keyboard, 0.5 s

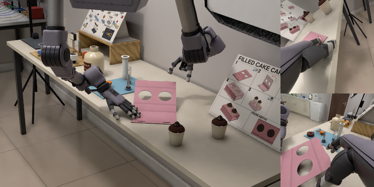R 206 625 1791, -38 89 -26, -73 -11 68, 95, tips 15 -7 124, 26 103 125, 5 103 125, -11 40 66, -27 38 59. L -89 782 1619, 6 100 -1, -92 6 40, 50, tips 69 -87 86, 31 -147 93, 5 -158 96, -21 -148 93, -45 -124 83. Base. Camera 759, 1 38 93, 100 -3 0

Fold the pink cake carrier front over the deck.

R> d2 f20 w42 k3 e10 j6 x26 thumb 0 8 1 index -1 -11 0 middle 0 -11 0 L> x15
